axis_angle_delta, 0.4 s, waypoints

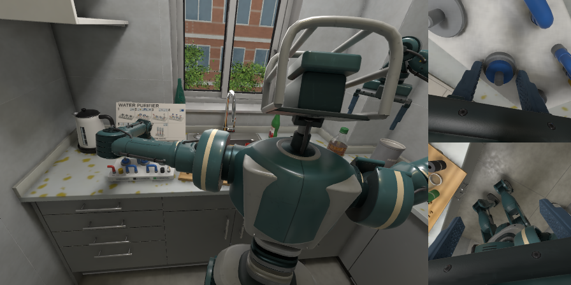R 281 -249 459, 0 0 -100, -48 -88 0, 110. L 339 634 61, 9 14 -99, -83 55 0, 51. Base. Camera -428 116 686, 85 17 -50, 24 -97 7

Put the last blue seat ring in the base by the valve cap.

left position: 0.1 -0.7 2.2; rotation: -0.02 -0.33 0.94 2.1; gripper: 5.6
